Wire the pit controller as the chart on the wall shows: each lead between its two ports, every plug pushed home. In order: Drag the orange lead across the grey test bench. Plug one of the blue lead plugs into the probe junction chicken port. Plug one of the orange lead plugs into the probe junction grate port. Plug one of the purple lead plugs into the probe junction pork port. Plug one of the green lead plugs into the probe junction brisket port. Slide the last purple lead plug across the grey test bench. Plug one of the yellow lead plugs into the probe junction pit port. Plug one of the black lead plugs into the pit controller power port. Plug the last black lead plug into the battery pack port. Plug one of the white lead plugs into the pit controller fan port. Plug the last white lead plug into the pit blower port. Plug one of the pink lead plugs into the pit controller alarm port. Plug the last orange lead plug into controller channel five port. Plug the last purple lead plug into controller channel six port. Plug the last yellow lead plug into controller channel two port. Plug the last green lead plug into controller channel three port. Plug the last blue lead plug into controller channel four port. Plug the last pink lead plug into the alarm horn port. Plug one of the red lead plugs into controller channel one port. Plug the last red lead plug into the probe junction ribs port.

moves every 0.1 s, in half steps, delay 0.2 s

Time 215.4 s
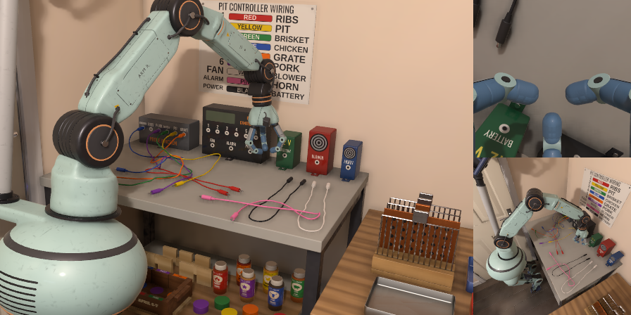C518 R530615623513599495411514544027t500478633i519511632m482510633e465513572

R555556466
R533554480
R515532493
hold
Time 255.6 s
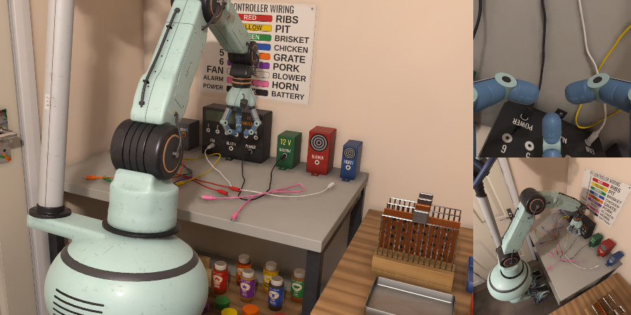C518 R507602630500600500409500542027t500479633i519510633m482510633e479504557

B500492500
B500492499
B500491499
B500490500
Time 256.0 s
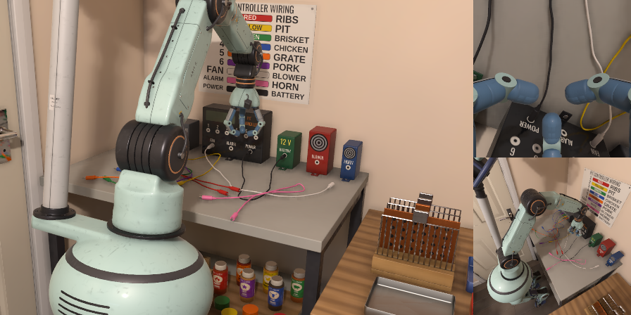C518 R510602629500600500409500542027t500479633i519510633m482510633e482504555

B500490501
B500490500
B500490500
B500490500
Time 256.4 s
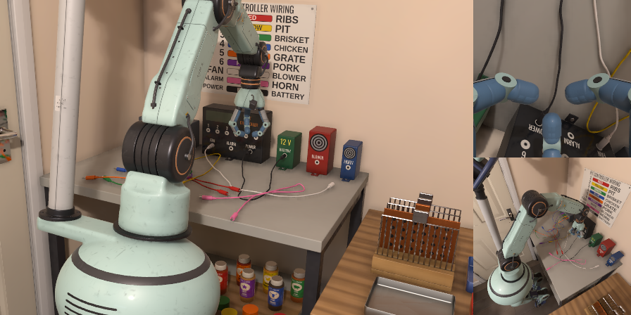C518 R514602627500600500409500542027t500479633i519510633m482510633e486504553

B500489500
B500489500
B500489500
B500490500
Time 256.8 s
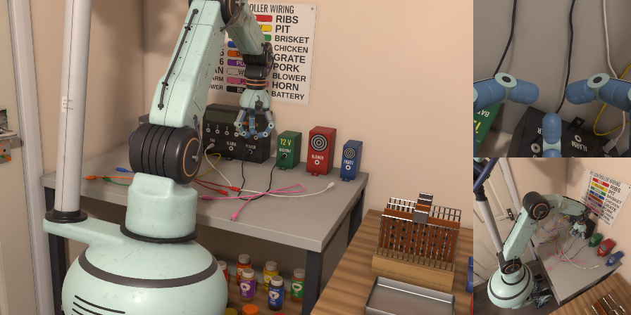C518 R518602625500600500409500542027t500479633i519510633m482510633e490504551

B500490500
B500490500
B500491500
B500491500
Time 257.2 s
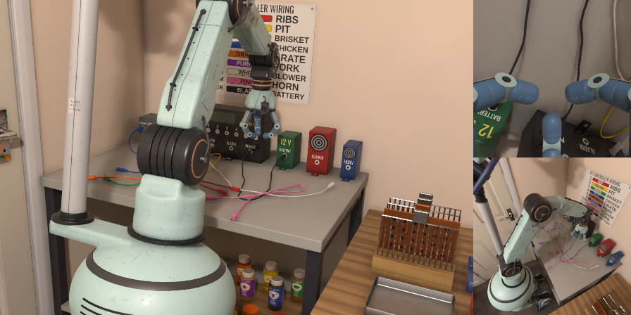C518 R522602623500600500409500542027t500479633i519510633m482510633e494504549

B500492500
B500492500
B500493500
B500494500
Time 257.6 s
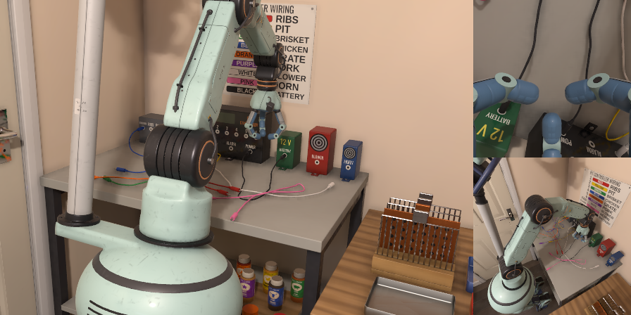C518 R526602621500600500409500542027t500479633i519510633m482510633e498504548

B500495500
B500495500
B500496500
B500497500
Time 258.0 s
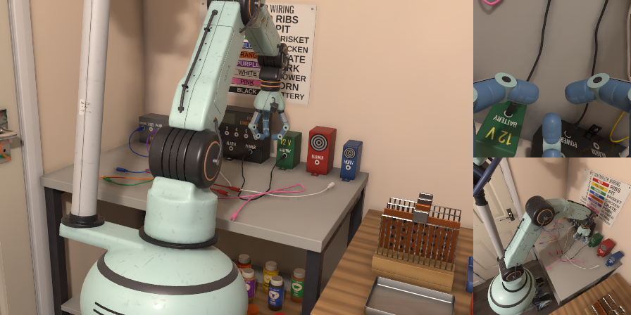C518 R528602620500600500409500542027t500479633i519510633m482510633e500504547

hold
hold
hold
hold
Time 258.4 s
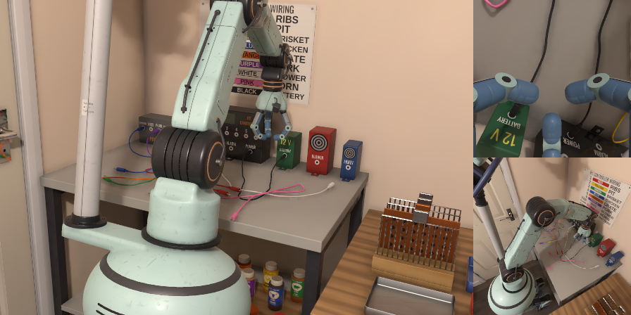C518 R530602620500600500409500542027t500479633i519510633m482510633e501504546

hold
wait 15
R527504492
R558510481
R580516473500504500500
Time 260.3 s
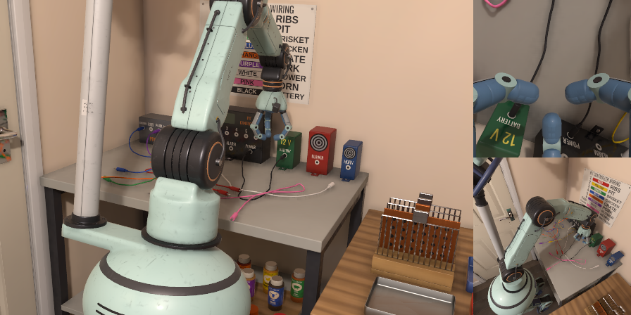C518 R530602620500600500409500542027t500479633i519510633m482510633e501504546

R589520471500506500500
R593526470500508500500
R594532468502512499500
R589540471502512499500
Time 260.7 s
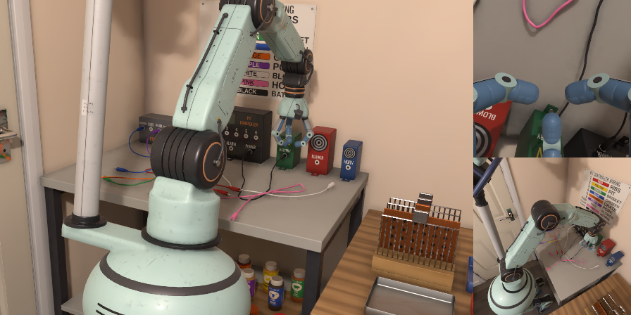C518 R548606614499600500411500545027t500479633i519510633m482510633e508506546

R586548471499512498500
R576560474499508498500
R565568480
R542566487502502499500
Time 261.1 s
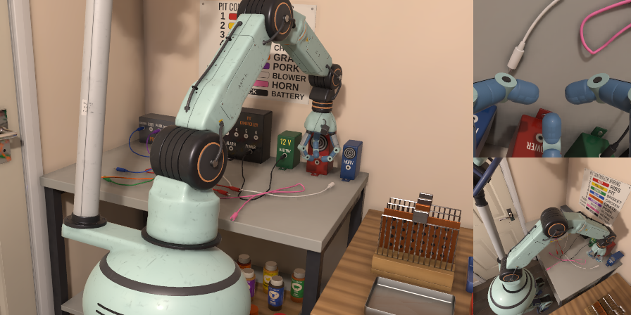C518 R567615607499600500415500552027t500479633i519510633m482510633e518512547

R520558493
R507534496
R502510499
hold
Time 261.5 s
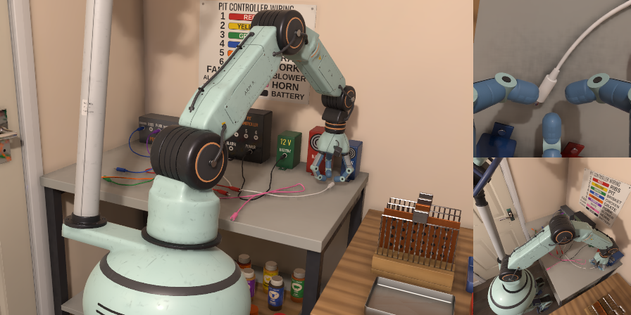C518 R575629605499600500415499553027t500479633i519510633m482510633e526520550

hold
R497512500500498500500
R497526497500496500500
R497526497
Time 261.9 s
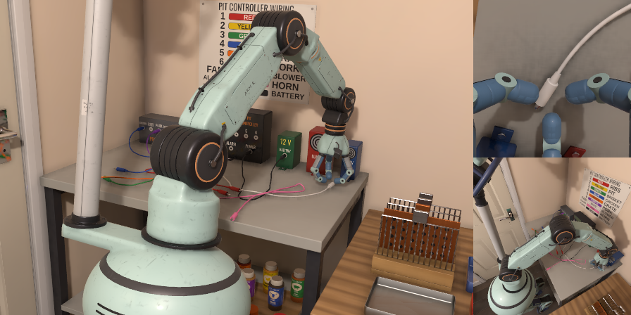C518 R575629605500600500415500553027t500479633i519510633m482510633e526520551

R499518498
R499510498
R500506500
hold
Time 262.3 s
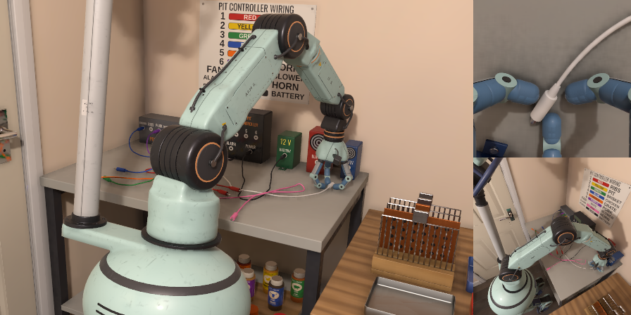C518 R575634604500600500415500552026t500479633i518510633m482510633e527522552

Rm500501500
Rt500504500i496498500m504498500
R500504500
R500502500t500504500i496498500m504498500
Rt500504500i496498500m504498500
Ri496498500m504498500
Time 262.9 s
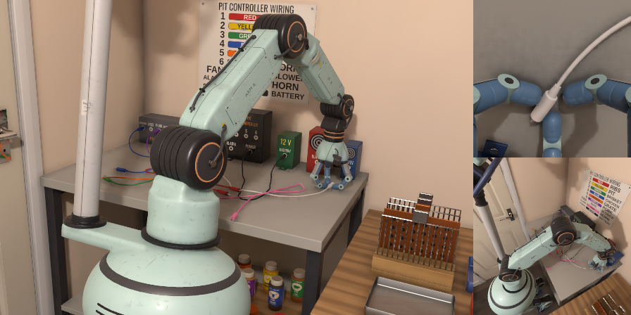C518 R575634604500600500415500552020t500482632i516509632m484509632e527522552

Rt500498500i496498500m500500501
Rt500501499i498498498m502498498
R499502498t500505496i494496494m507495494
Rt500510494i490493491m512493491
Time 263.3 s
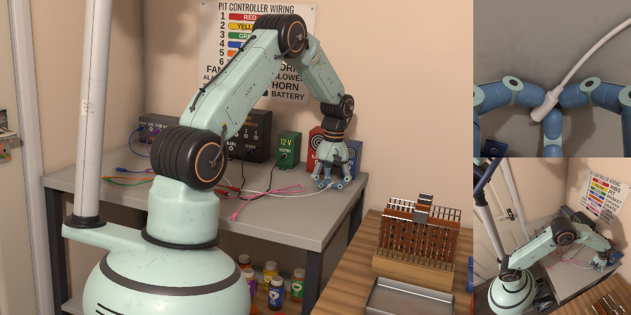C518 R575634604500600500415500552014t500484632i512507633m487508633e527522552

Rt500510494i490493492m511493492
Rt500510494i491493494m508493494
Rt500507497i496495498m502495499
hold
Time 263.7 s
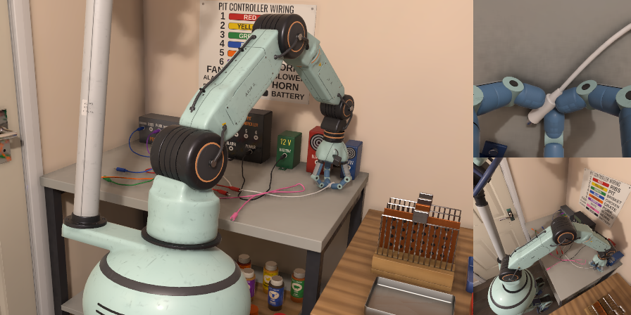C518 R575634604500600500415500552008t500485631i509506629m493507629e527522552

Rt500507496m501494498
Ri496494496
hold
R500496500
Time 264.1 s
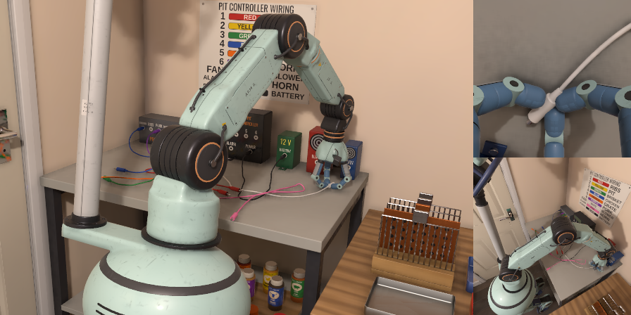C518 R575634604500600500415500552008t500485632i509507631m493507630e527522552

R498478501
R497456505502496499500
R489438518505480496500t500508495i497493496m501494497
R479430531509464495500
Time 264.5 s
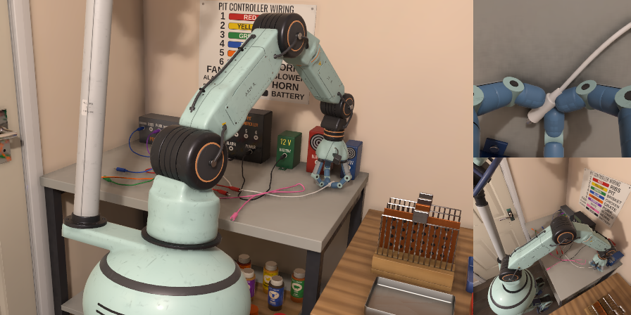C518 R575632604500600500415500552008t500485632i509506631m492506630e526521551

R471450546520458493500
R466476559530454492500t500510494i496492495m502492497
R470510560536456493500t500511493i494491494m503491496
R480536557534460494500t500512492i493491493m504491494
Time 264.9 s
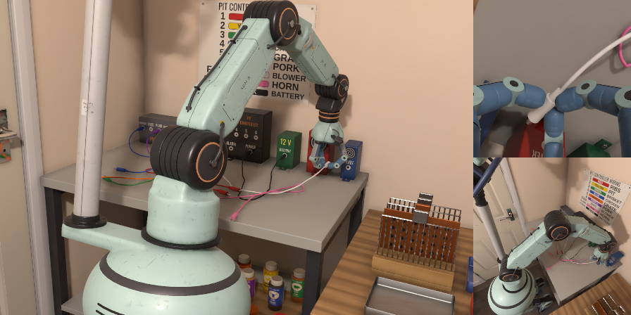C518 R570619611503600509405500531008t500485632i509506631m492506630e520514548

R494548539524474497500m504491494
R503546524513488499500t500511493i494491494
R502528511
Rt500509494i496492496m501492497
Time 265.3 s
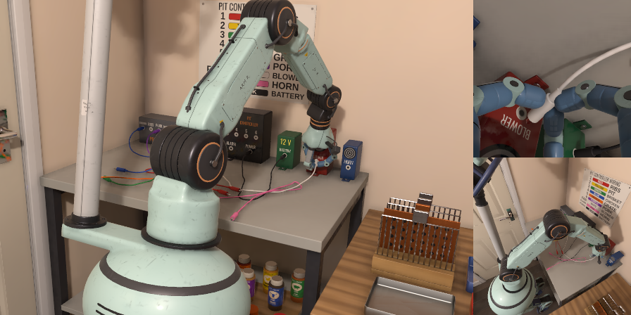C518 R566624623501595532400500503007t500485632i509506630m492506630e520515549

Rt500508495i499493497m499493498
R502502499502500499500
Rt500510493
hold
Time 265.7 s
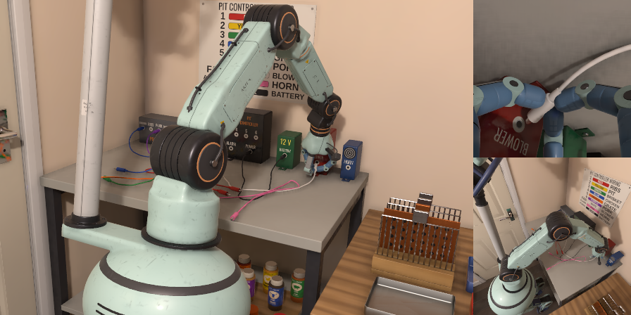C518 R566628625500594534400500501008t500485632i509506631m492506631e522517551

hold
R502498506498500501500
R505498512
R506500513497500500500
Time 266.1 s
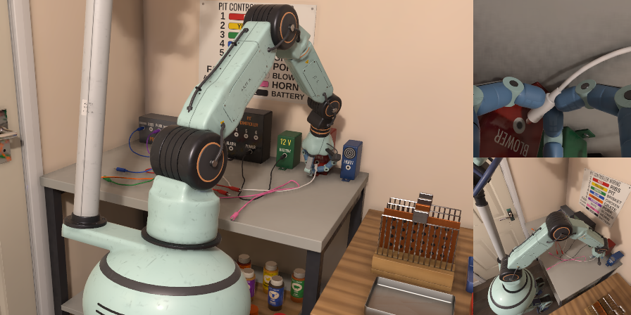C518 R566628625501594534400500501008t500485632i509506631m492506631e522517551

R504500510
R502500509
R502500506
hold
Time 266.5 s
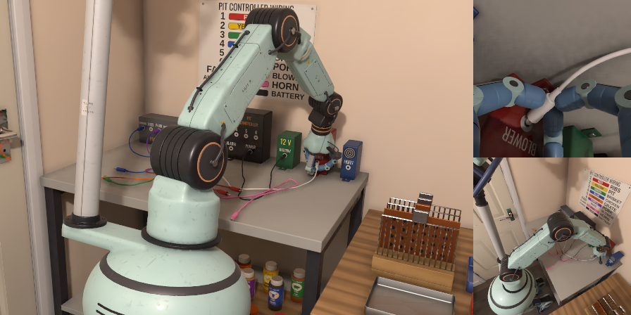C518 R567628627501595533400500501008t500485632i509506631m492506630e522519552

Ri497492496m500492498
Rt500511492i495491495m501491497
Rt500512491i494490493m503491495
Rt500512492i494490494m502491496
R501498504t500511492
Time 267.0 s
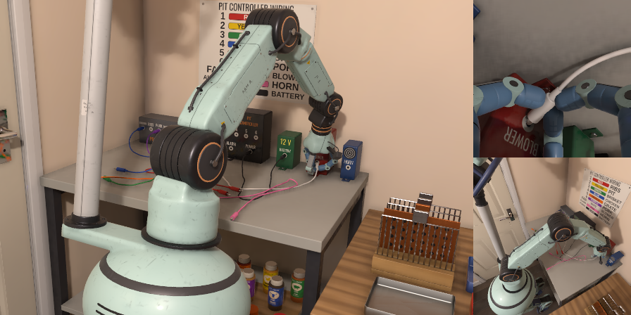C518 R567628628501595533400500501008t500485631i509506631m492506630e523519552

R500498506503500500500i495490494
R497496505506500500500
R495492504507500499500
R493488504510500499500
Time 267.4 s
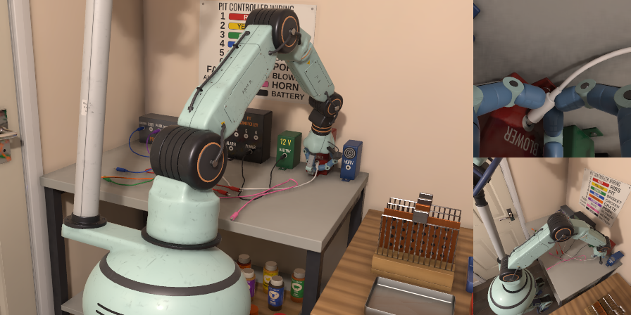C518 R567628628500594533400500502008t500485631i509505631m492506630e523519552

R490486506510500499500t500512494i489493491m510494491
R489484509510500499500
R489484512511498498500
R492488509
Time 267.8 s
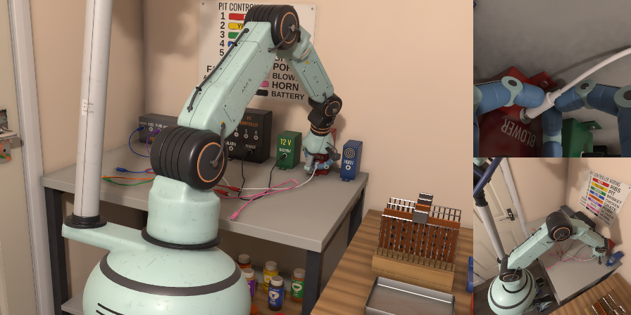C518 R566627628500592539400500502008t500484632i508506630m492505631e522517550

hold
R498494510t500515491i493491493m510493491
R498494510502498499500
hold
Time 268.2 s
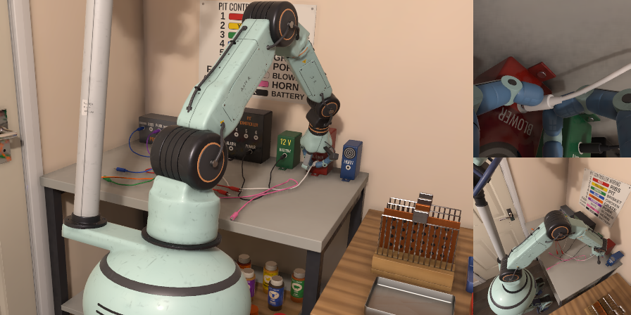C518 R565625628501590543400500502007t500483634i505508629m493505631e521515549

hold
R501494510
R503494513
R504494517
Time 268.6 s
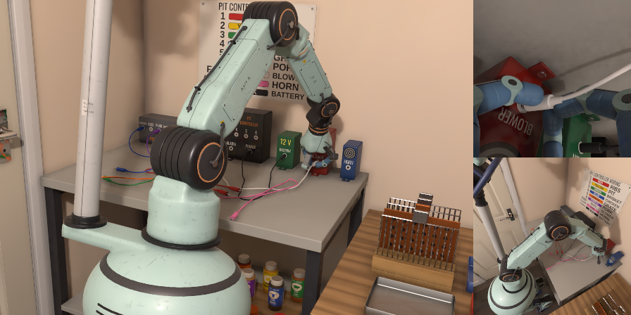C518 R565625628501590543400499503007t500483634i505508629m493505631e521515549

R506496519
R506494519
R504496520
R506496519
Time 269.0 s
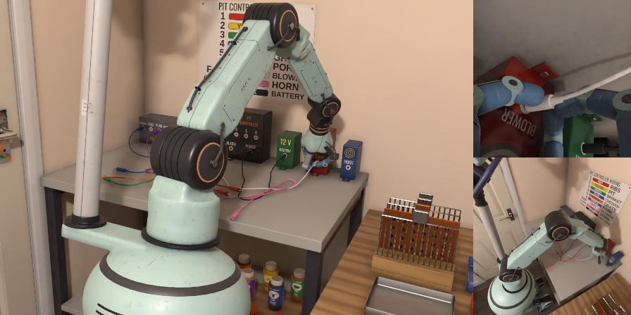C518 R566625630501590543400499502007t500483634i505508629m493505631e521516550

R504496520
R504496520
hold
hold
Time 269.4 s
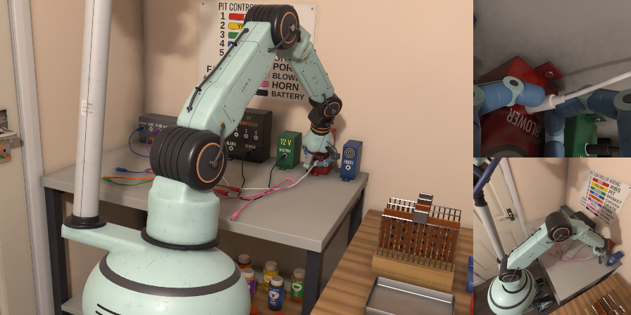C518 R566625630500590543400499502007t500484633i506509629m494506630e522517550

R501496513t500512493i492492494m508493493
R499496508t500505496i500497499m500497498
R497496503t500497499i508502502m491502501
R496496498t500495499i512504503m488504502
R495498494t500495499i513504504
